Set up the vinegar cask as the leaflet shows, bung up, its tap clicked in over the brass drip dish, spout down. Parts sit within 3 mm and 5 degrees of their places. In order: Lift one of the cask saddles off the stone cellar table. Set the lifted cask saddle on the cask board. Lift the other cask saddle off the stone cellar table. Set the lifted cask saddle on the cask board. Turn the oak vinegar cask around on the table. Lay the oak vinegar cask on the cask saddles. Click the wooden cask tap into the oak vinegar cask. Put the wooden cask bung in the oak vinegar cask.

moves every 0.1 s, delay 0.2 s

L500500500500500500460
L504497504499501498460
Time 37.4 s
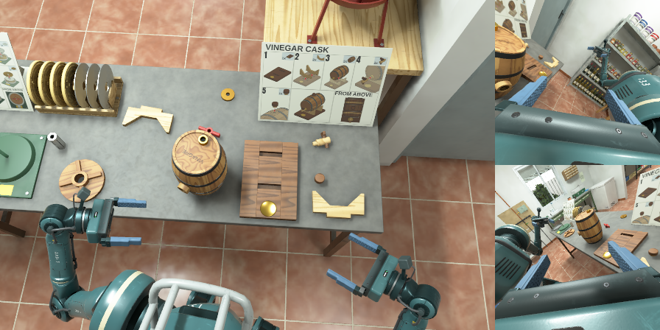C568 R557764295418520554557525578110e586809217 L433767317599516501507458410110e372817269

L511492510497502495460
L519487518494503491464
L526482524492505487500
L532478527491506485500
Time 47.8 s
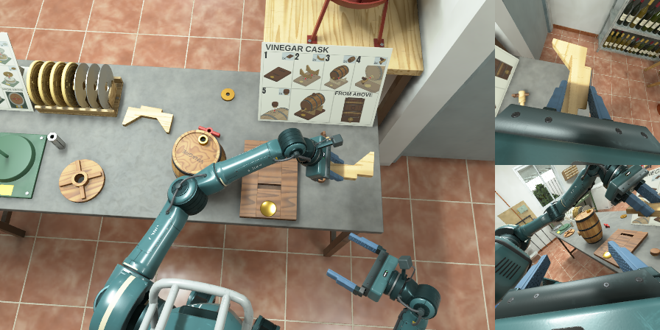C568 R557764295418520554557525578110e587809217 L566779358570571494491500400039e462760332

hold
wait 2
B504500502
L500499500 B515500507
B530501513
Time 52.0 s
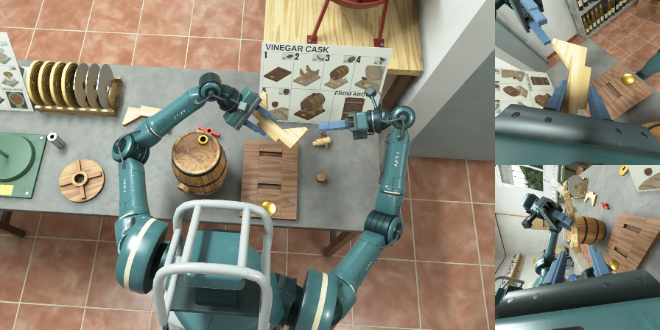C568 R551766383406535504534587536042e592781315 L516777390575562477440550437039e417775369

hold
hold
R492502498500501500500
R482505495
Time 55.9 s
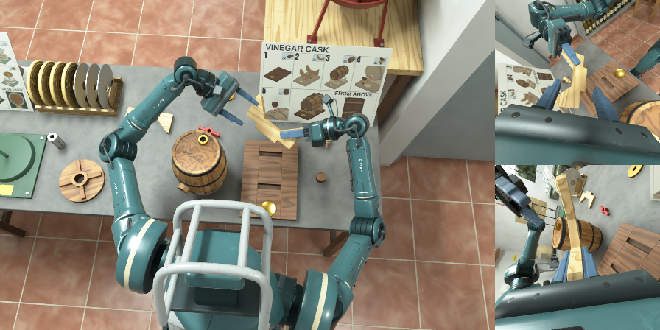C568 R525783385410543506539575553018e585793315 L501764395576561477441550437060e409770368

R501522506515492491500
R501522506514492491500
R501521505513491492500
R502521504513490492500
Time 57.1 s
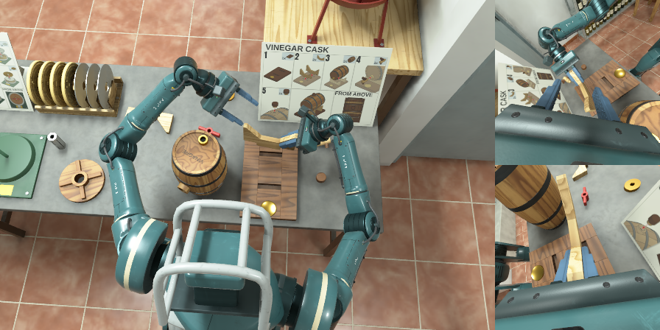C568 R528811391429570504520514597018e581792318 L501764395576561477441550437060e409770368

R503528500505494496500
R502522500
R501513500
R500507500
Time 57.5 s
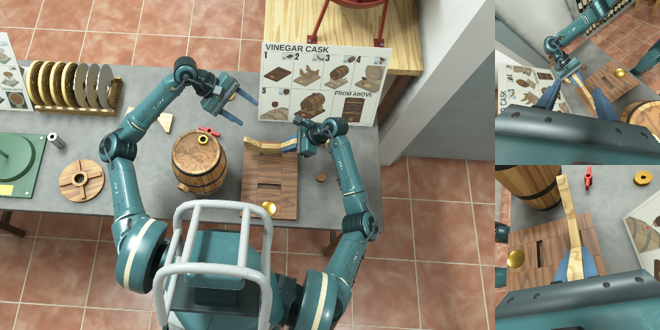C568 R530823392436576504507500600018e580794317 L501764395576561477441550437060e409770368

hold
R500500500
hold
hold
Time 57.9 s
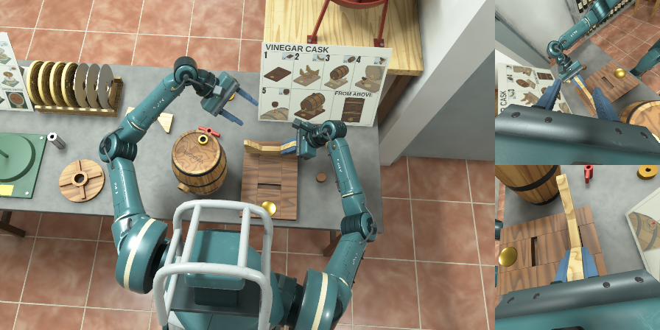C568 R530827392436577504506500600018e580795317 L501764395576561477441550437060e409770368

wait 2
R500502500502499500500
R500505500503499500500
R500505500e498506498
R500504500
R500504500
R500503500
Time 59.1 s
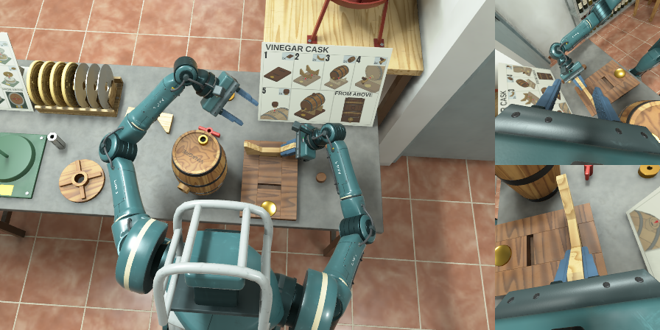C568 R530830392436577506506497600018e579798316 L501764395576561477441550437060e409770368

R501506500499500505500
R501507500500500505500
R501509499500500504500
R500508499
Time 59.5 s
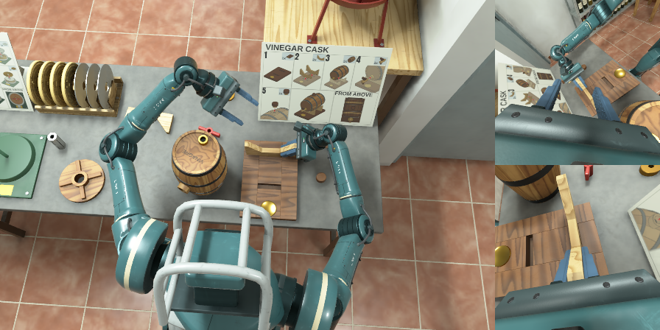C568 R530832393432573504506500600018e578798316 L501764395576561477441550437060e410770368

R500505500
hold
hold
R500504500500500500500
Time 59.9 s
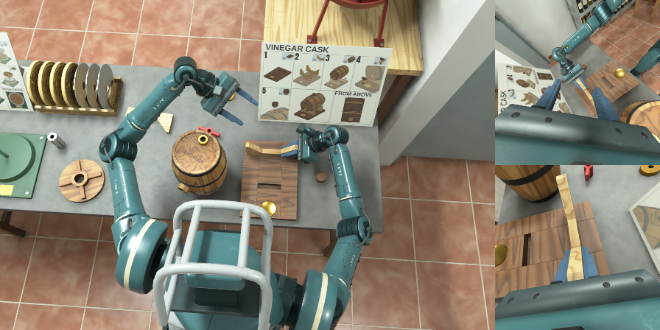C568 R530834392429571504506500600018e578800315 L501764395576561478441550437060e410770368

hold
R500504500500500500522
hold
hold
hold
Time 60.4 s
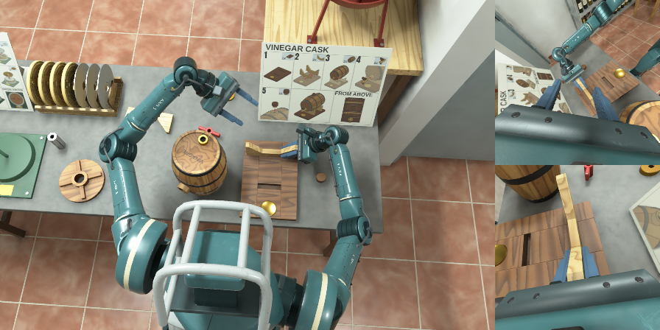C568 R530835392429571504506500600024e578800315 L501764395576561477441550437060e409770368

R502498500 L499500501500500500504
R508491499 L498501505498497502500
R516482499 L497502509496494504500
R526472499 L496502514495490507500
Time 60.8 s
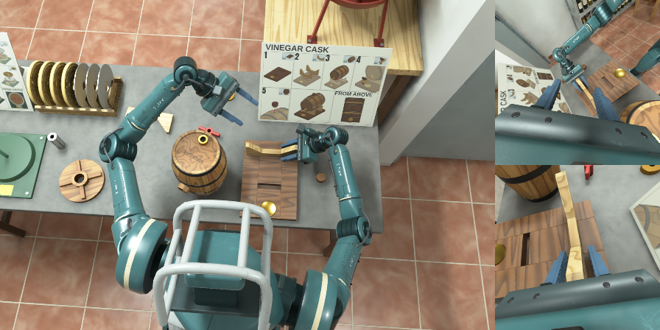C568 R530835392429570504506500600040e578800315 L501764395576561477441550437064e409770368

R533465498 L494504518493486509500
R533459498 L493504520492485509500
R528456498 L492504521493485509500
R521453498498501501500 L492503520493485509500
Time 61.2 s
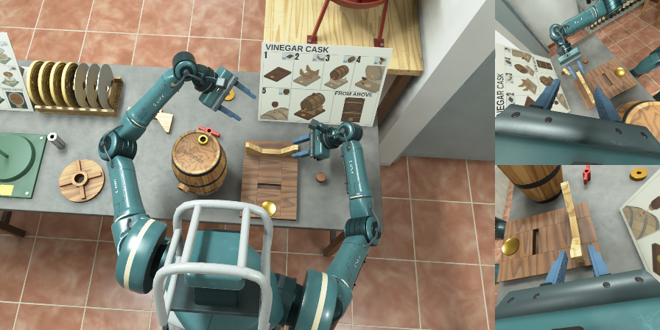C568 R541824392429571505506499600040e584795315 L499765401573566483447539425064e410767369

R516450498496504502503 L492504519492485509500
R514451496493508503500 L492505519493485509500
R514454493490511504500 L492505519493484509500
R512459489488512505500 L492505518493484509500
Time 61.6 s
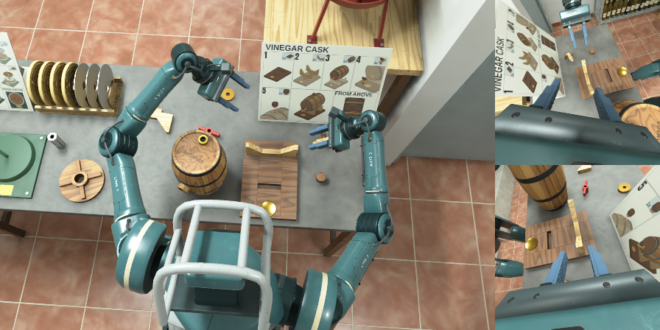C568 R551803391429570505509502600041e589785316 L495767410566574490461523411064e412762370

R509464485487512505500 L492505517494484508500
R507468481486511505500e514490490 L491506517495484508500
R506472479486510506500e515492487 L490506516495484508500
R505475478485510507500e517491484 L490507515494484507500
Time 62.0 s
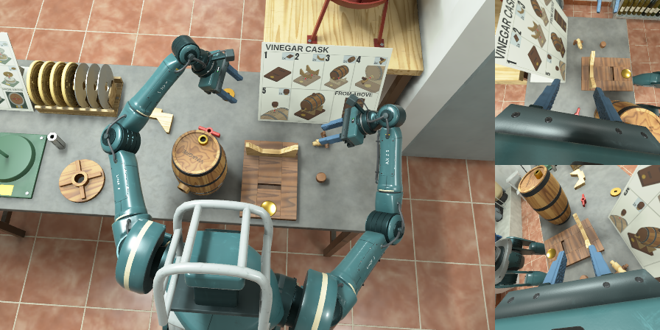C568 R556784386425566506525520595043e594779314 L491769418558581497482509402064e415758370

R503478478485510507500e516494483 L490507514495483507500
R502480478486509507500e513498485 L490508513496483507500
R502481477486509507500 L489507513496483507500
R501482476485509508500 L489508513496483507500
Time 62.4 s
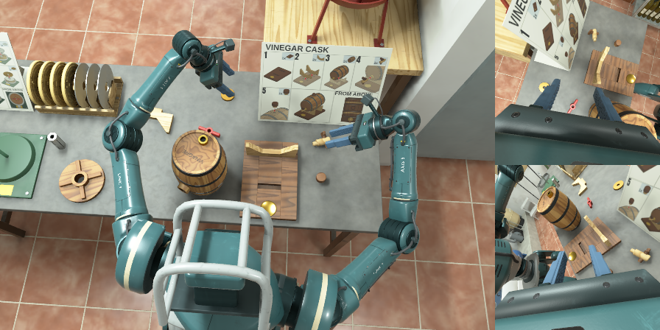C568 R558773376420560504537543582043e601775307 L487773425549587503507499400064e417755371

R500483477485508508500 L489508511496483507500
R500484477485508509500 L489509511496482506500
R500485477486508509500 L489509511497482506500
R500485477486507509500 L488509510498482506500
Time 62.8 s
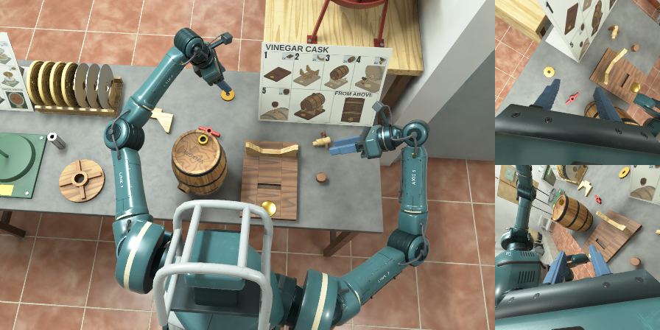C568 R559765366414551503541564565043e606776300 L482776430538592508533495406064e418753371

R499486479486506509500 L488509509498482506500
R499489484489505508500 L488510509498482506500
R500493489493503505500 L488510509499482505500
R500497494496502503500 L487510508499482505500
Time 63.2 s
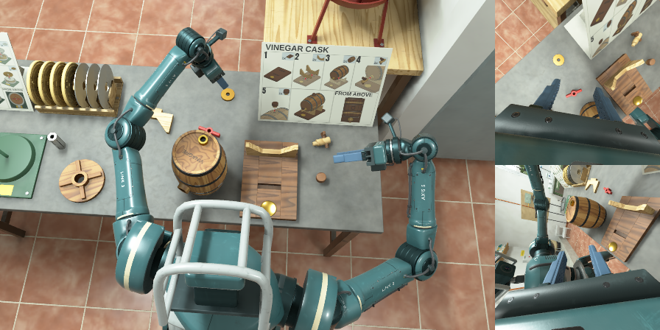C568 R559759356408540503537581545043e611777291 L476780434527595513558495419064e419753371

R500498497 L487511508499482505500
L487511507500482506500
R500500499500500500500 L487511506500482506500
L487511506500482505500
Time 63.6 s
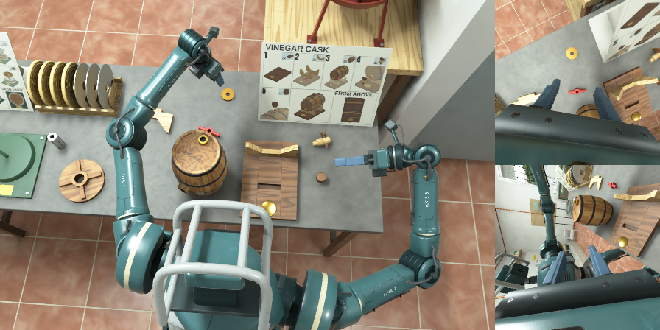C568 R559757353407535504534586537043e612778287 L471784438515597517578498438064e420753371

R500500500 L487511506501482504500
L486512505502482505500
L486512505502481505500
L486512504502481504500
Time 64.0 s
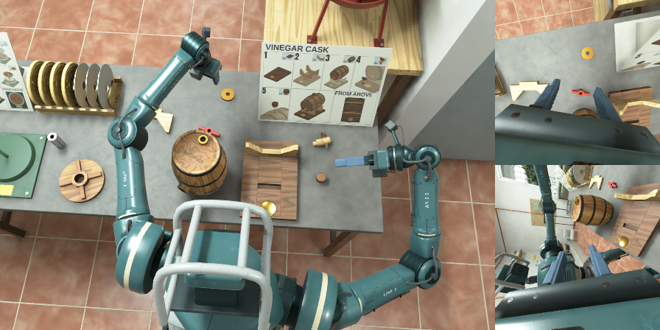C568 R559756352407535504534586537043e612778287 L465789440503598520592505462064e421753371

L486512503502482504500
L486512503503483505500
L485513503504482505500
L486513502504482504500
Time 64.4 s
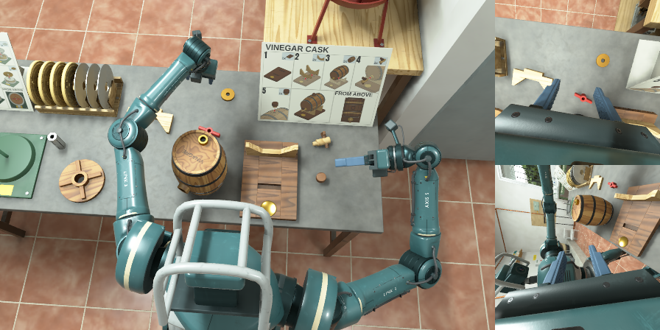C568 R559757353407535504534586537043e612778287 L459795442491597521599512490064e420755372

L485513501504482504500
L485513501505482504500
L485513500505483504500
L485515499505483505500
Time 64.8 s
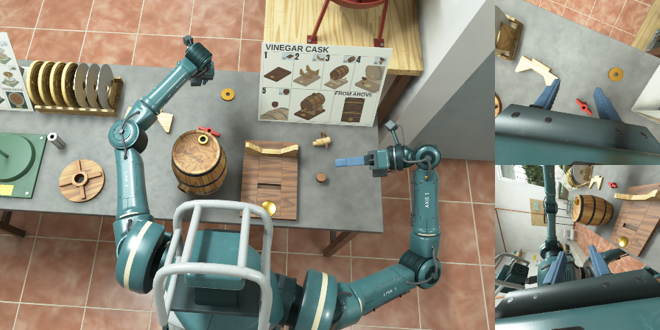C568 R559756353407535504534586537043e612778287 L452801443478595523597518518064e420757372

L485515499506483505500
L485515498507482504500
L483515497507482504500
L483516496507483504500
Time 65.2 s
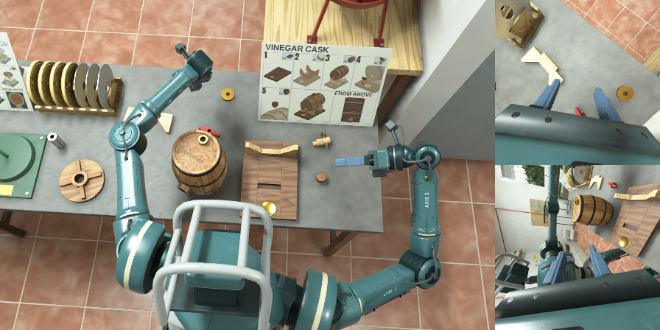C568 R559757353407535504534586537043e612778287 L445807443465591523587522544064e419760371

L484516496507484504500
L483517495508483504500
L483517495508483505500
L483518494508484505500
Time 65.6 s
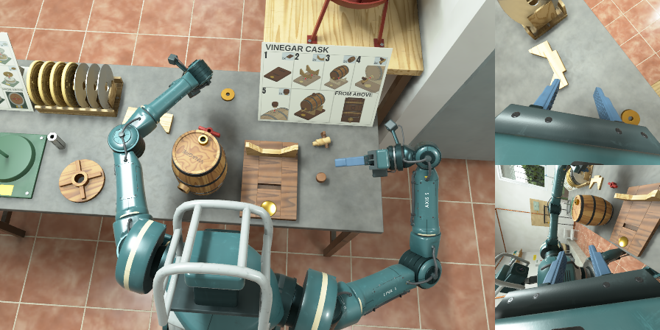C568 R559757353407535504534586537043e612778287 L438814441454586522571520568064e417764371

L484517493509484504500
L483518492509484505500
L483517492509484505500
L483518492509484505500
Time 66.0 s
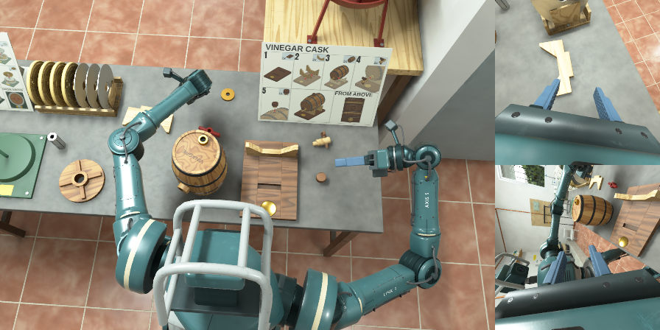C568 R559757353407535504534586537043e612778287 L431821438443580520550514586064e415769370

L483517492509485504500
L487513494507489503500
L492509496504492502500
L496505498502495501500
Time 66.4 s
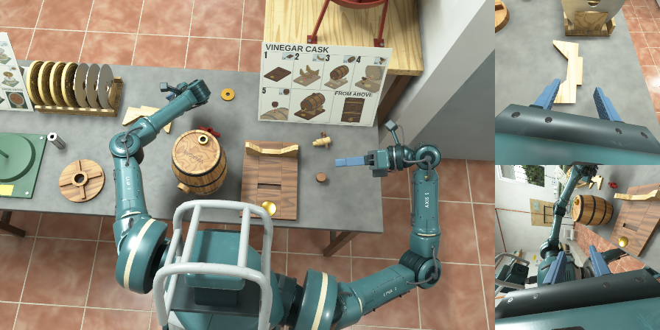C568 R559757353407535504534586537043e612778287 L423829435433573516527504596064e415774369

L498502499501498501500
L499501499
hold
hold
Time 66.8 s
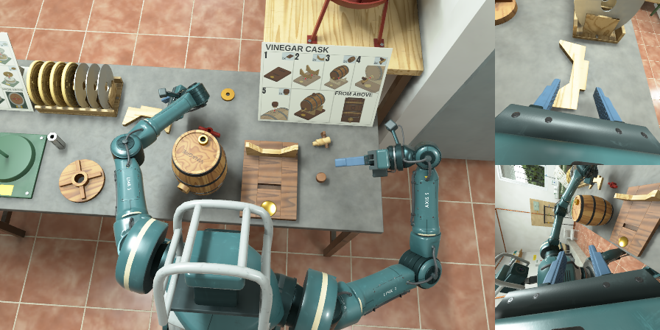C568 R559757353407535504534586537043e612778287 L421832434431571513519500598064e415775369

hold
hold
L494506503501500500500
L488512505501499500500
L483517506
